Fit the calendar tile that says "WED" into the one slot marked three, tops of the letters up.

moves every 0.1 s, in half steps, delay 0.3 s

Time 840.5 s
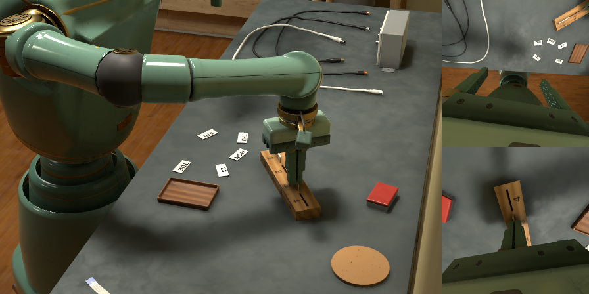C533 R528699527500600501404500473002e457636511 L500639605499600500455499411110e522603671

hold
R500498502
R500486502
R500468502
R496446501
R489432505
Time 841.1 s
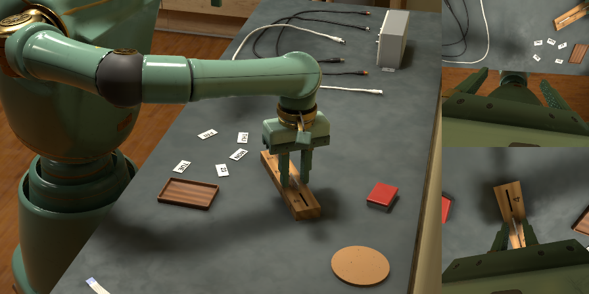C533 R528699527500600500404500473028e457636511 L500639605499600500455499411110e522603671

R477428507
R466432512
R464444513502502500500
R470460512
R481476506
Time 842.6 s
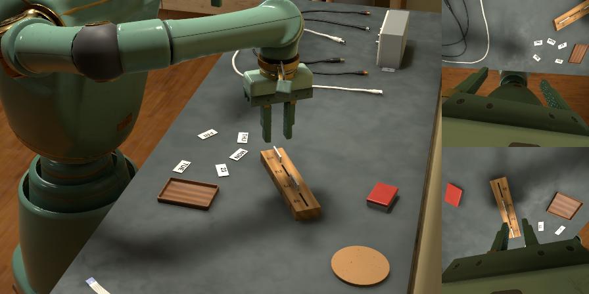C533 R520677530500600501404500473028e450623508 L500639605499600500455499411110e522603671

hold
hold
hold
hold
hold
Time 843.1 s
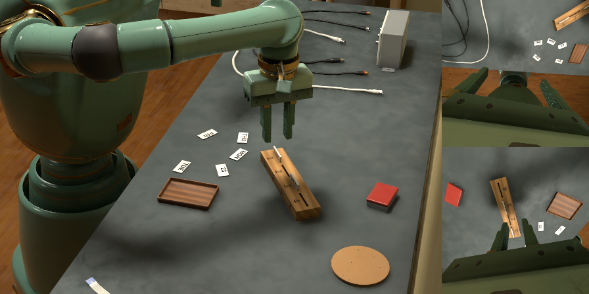C533 R520677530500600501404500473028e450623508 L500639605499600500455500411110e522603671

done
